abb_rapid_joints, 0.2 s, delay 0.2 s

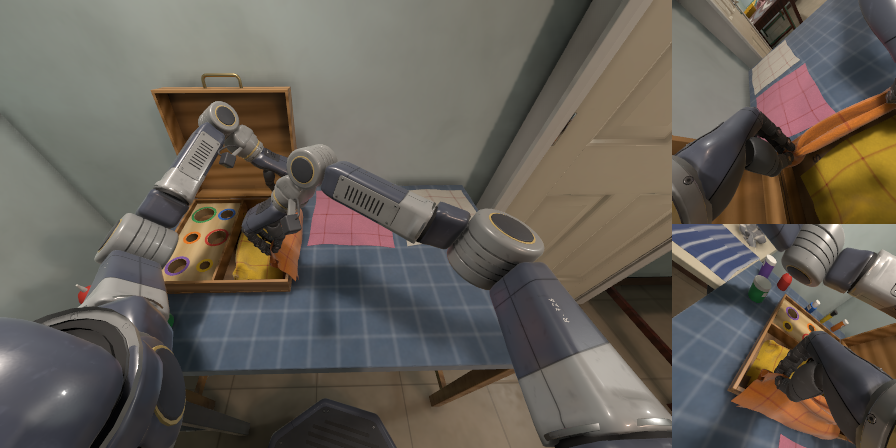R joints -16 85 -76 59 97 -68 -32, 398 250 106, 0 -1 -100, -23 97 -1, 0, tips 13 36 123, 20 49 125, 4 51 125, -12 47 122, -28 49 109. L joints 43 76 -54 53 90 -93 -64, 588 293 104, 0 0 -100, -34 94 0, 0, tips 14 -36 124, 23 -47 125, 4 -49 125, -13 -47 122, -28 -49 110. Torso joints 472. Base. Head 14 46. Camera 112 22 534, 67 17 -72, 25 -97 0
T_ROB_R: MoveAbsJ [-16.1,85.0,-75.6,59.2,96.8,-67.9,-31.8], vmax, fine, tool0;
T_ROB_R: g_MoveTo 0.0;
T_ROB_R: Set_thumb [13.5,36.2,123.3];
T_ROB_R: Set_index [20.4,48.9,125.1];
T_ROB_R: Set_middle [4.0,51.5,124.5];
T_ROB_R: Set_ring [-12.1,46.9,122.0];
T_ROB_R: Set_little [-27.9,49.2,109.0];
T_ROB_L: MoveAbsJ [43.2,76.0,-53.8,53.3,90.2,-93.2,-63.8], vmax, fine, tool0;
T_ROB_L: g_MoveTo 0.0;
T_ROB_L: Set_thumb [13.8,-35.6,124.1];
T_ROB_L: Set_index [22.9,-47.5,124.8];
T_ROB_L: Set_middle [3.8,-49.4,125.0];
T_ROB_L: Set_ring [-12.7,-47.1,121.6];
T_ROB_L: Set_little [-27.9,-49.3,109.6];
Set_torso [471.8];
Set_base [0.0,0.0,0.0];
Set_head [14.2,45.9];

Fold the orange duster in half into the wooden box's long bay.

T_ROB_R: MoveAbsJ [-20.3,83.4,-76.3,55.6,95.5,-65.5,-32.1], vmax, fine, tool0;
T_ROB_R: Set_thumb [16.6,47.9,119.5];
T_ROB_R: Set_index [19.7,39.0,120.9];
T_ROB_R: Set_middle [4.1,50.0,123.6];
T_ROB_R: Set_ring [-12.5,47.2,121.9];
T_ROB_R: Set_little [-27.9,49.8,108.9];
T_ROB_L: MoveAbsJ [46.0,74.4,-55.3,52.8,90.8,-92.9,-67.4], vmax, fine, tool0;
T_ROB_L: Set_thumb [16.0,-49.2,119.8];
T_ROB_L: Set_index [20.4,-39.2,121.6];
T_ROB_L: Set_middle [4.2,-45.7,123.1];
T_ROB_L: Set_little [-27.8,-49.3,109.6];
Set_base [0.0,-0.1,0.0];
